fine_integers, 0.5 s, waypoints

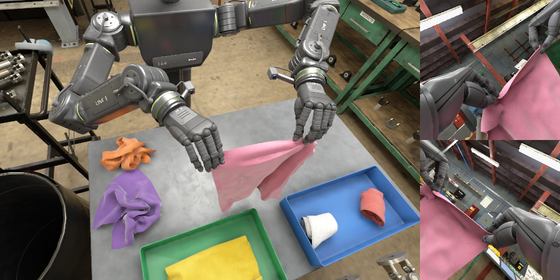R 649 -54 1229, 65 29 -70, 64 29 71, 0, tips 14 34 104, 18 42 105, 2 38 105, -11 39 102, -24 40 91. L 648 130 1229, 63 -33 -70, -62 32 -72, 0, tips 11 -33 105, 21 -38 104, 1 -41 106, -11 -38 102, -23 -40 92. Base. Camera 802 -150 1563, -50 24 -83, 33 94 8
64866,-5395,122893,13940,21497,9030,0,1360,3366,10450,1819,4183,10544,242,3772,10525,-1085,3852,10220,-2372,4011,9127,64822,13028,122875,-13300,22026,-9299,0,1110,-3304,10458,2137,-3836,10420,136,-4100,10646,-1075,-3835,10213,-2321,-4016,9183,0,0,0

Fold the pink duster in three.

61822,-5454,116997,14083,22528,8189,0,1503,5069,9745,1659,3155,10158,349,3358,10312,-1082,3900,10215,-2357,4000,9123,61726,12990,116927,-14086,22590,-8125,53,1416,-5180,9697,1669,-3123,10088,392,-3357,10224,-1070,-3841,10203,-2335,-4039,9181,4,3,0
